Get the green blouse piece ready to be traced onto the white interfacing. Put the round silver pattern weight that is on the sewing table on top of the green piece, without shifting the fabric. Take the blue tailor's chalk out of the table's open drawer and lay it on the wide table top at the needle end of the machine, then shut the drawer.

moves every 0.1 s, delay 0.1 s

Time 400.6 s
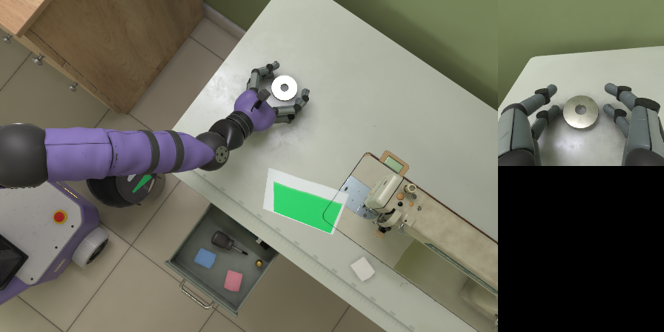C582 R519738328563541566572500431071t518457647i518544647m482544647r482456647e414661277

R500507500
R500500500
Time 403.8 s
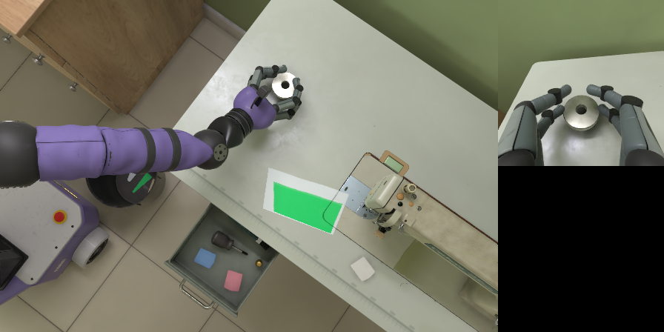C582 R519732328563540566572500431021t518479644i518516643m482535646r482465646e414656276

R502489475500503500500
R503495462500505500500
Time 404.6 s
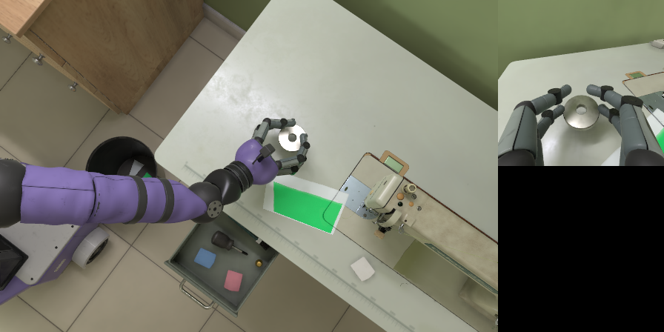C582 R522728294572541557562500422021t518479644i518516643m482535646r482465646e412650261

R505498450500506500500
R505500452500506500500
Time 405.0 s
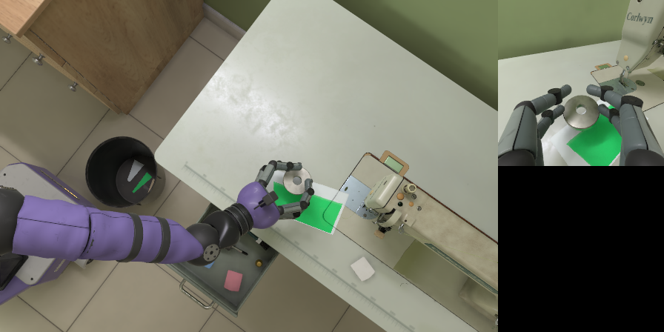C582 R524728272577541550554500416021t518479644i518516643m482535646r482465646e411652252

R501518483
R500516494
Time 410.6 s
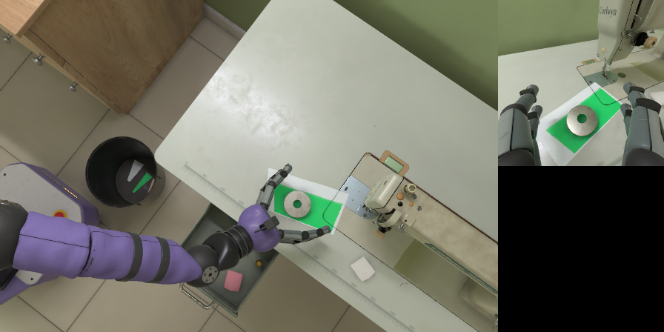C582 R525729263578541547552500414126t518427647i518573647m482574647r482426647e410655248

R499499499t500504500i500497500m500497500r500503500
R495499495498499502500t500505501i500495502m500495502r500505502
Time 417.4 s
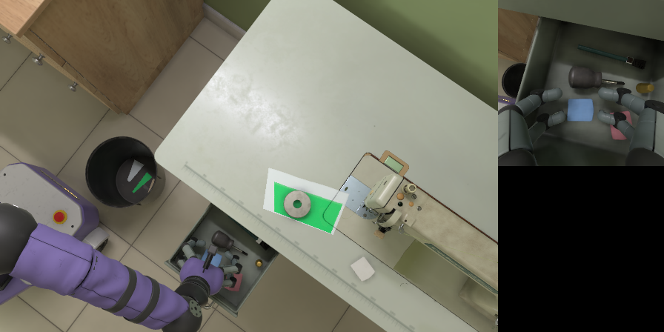C582 R477764234516591539592500462046t518468633i518530630m482530630r482470630e410658247

R500502500500501500500
R500504500t500500499
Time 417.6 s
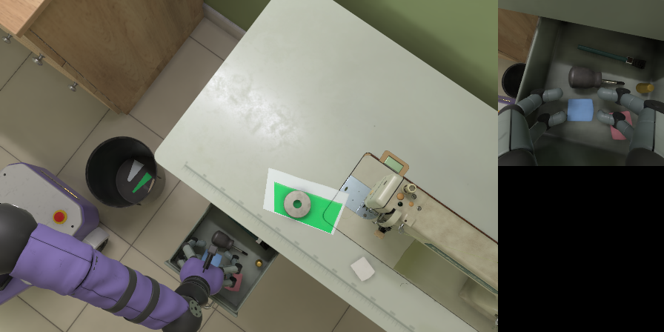C582 R477764234516591539592500462046t518468632i518531630m482531630r482469630e410658247

R500504500500501500500
R500504500500501500500
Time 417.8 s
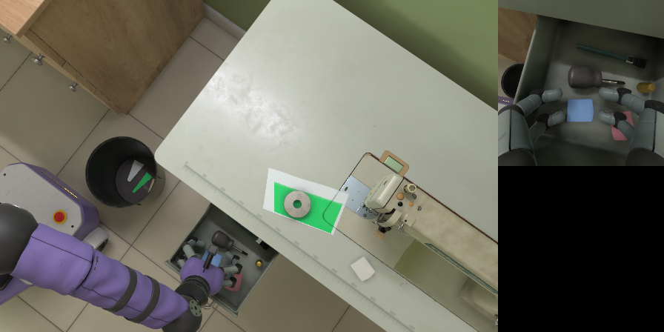C582 R477765234517591539592500461047t518468631i518531631m482532631r482469631e411659247

R500504501
R500504501
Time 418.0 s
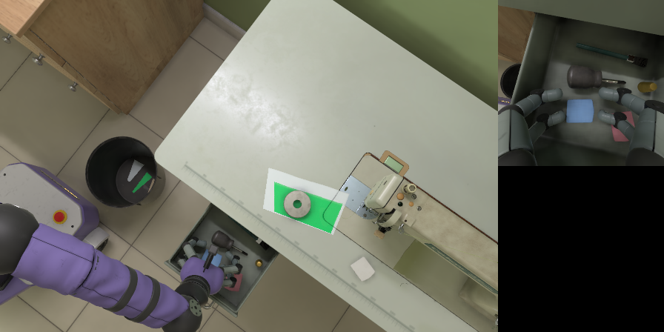C582 R477766234517591539592500460047t518468631i518532631m482532631r482469631e411659247

R500504500
R499505500
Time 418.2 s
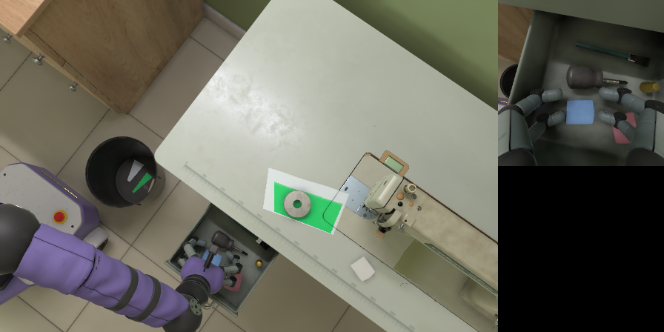C582 R478766235517591539592500460047t518468631i518532630m482532631r482469631e411660247

R500500500
hold
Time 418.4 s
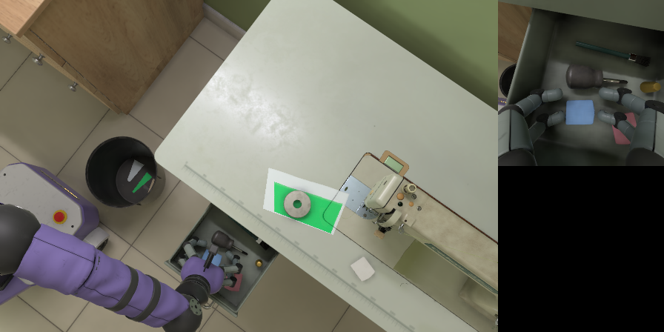C582 R478767235517591539592500460047t518468631i518532630m482532630r482468630e411661247

hold
hold
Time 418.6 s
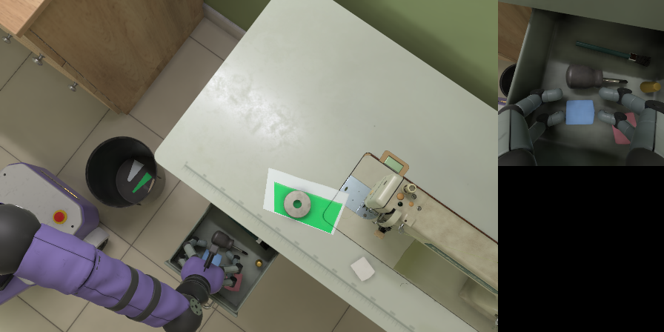C582 R478767235517591539592500460048t518468631i518532631m482532630r482468630e411660247

Rr500499501
hold
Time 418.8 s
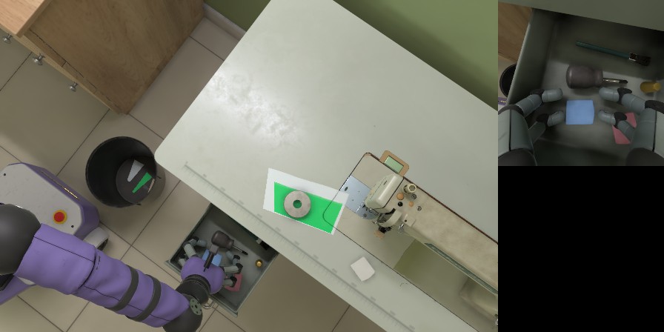C582 R478767235517591539592500460048t518468631i518532631m482532630r482468630e411660247

Rr500500501
Rt500504500i500495500m500495500r500505500
R499500500
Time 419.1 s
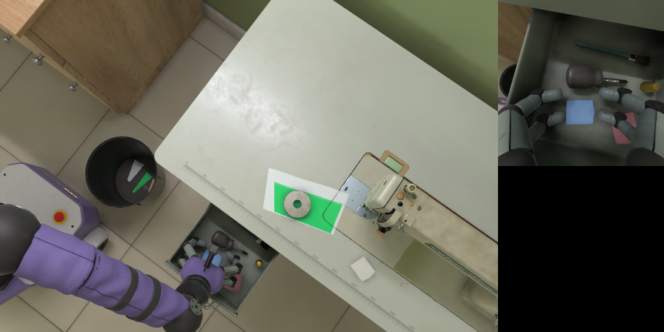C582 R478767234517591539592500460047t518468631i518532631m482532631r482468631e411660247

Ri500495500m500495500r500505500
Rt500502499i500499499m500499499r500501499
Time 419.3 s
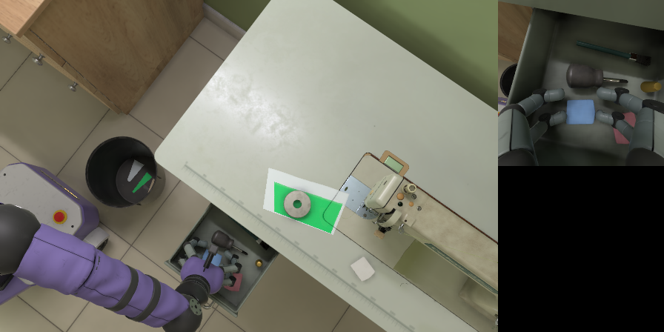C582 R477767234517591539592500460040t518472631i518528631m482528631r482472631e411660247

Rt500504498i500496498m500496498r500504498
Ri500495498m500495498r500505498
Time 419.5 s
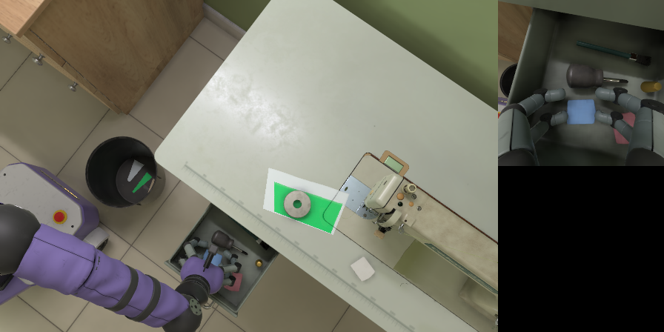C582 R477767235517591539592500460038t518473630i518527630m482527630r482473630e411660247

hold
Rt500502500
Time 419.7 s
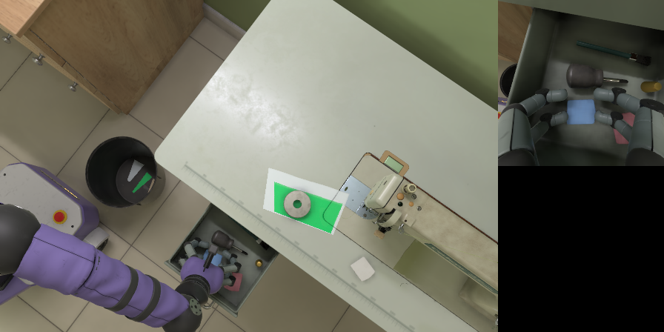C582 R477767235517591539592500460032t518475629i518524629m482527630r482473630e411660247

Rt500501500i500500501m500496499r500504499
R501500501i500500501
Ri500499500r500505499
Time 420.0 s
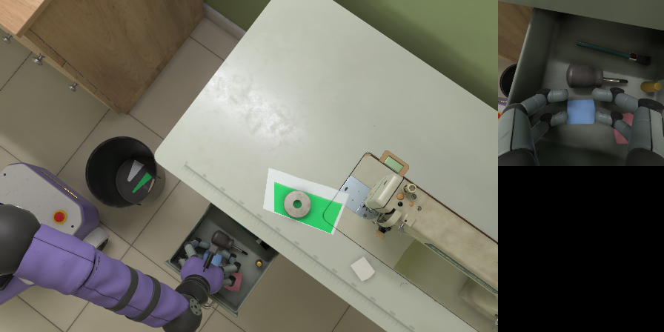C582 R477767234517591539592500460030t518477629i518522629m482527630r482473630e411660247

R500500502i500499500
R500499501
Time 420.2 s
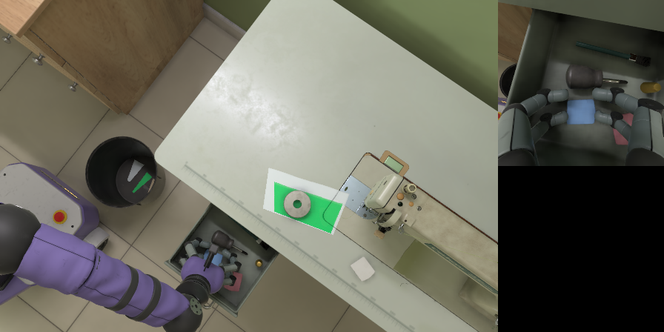C582 R478767235517591539592500460030t518477629i518523629m482527630r482473630e411660247

R500498501m500495499
R500496500
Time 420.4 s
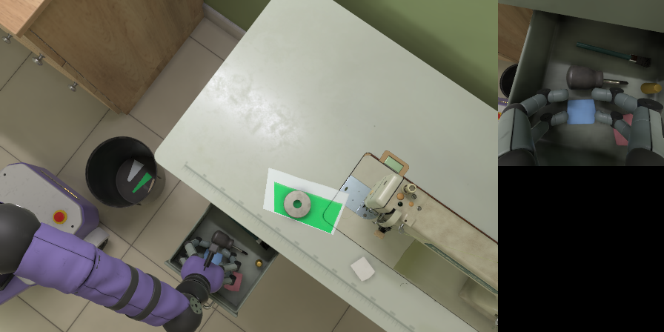C582 R478767235517591539592500460029t518477629i518522629m482527630r482474630e411660247

R500494500
R500491500
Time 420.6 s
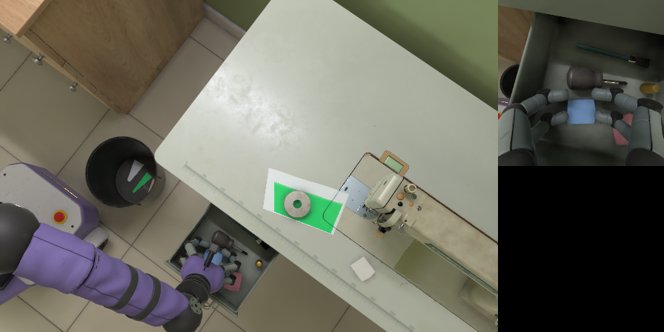C582 R478766235517591539592500460029t518477629i518522629m482527630r482474630e411659247

R500488500
R500490500
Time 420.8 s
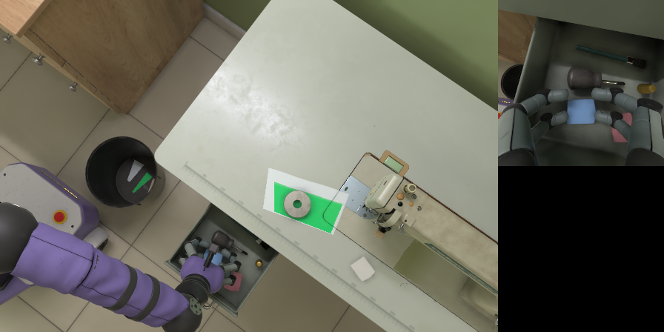C582 R478764235517591539592500460029t518477629i518522629m482527631r482474630e410658247

hold
hold
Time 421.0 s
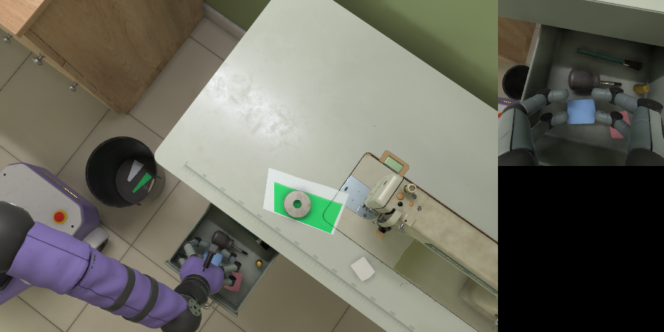C582 R478762235517591539592500460029t518477629i518522629m482527631r482474630e410656247

hold
hold
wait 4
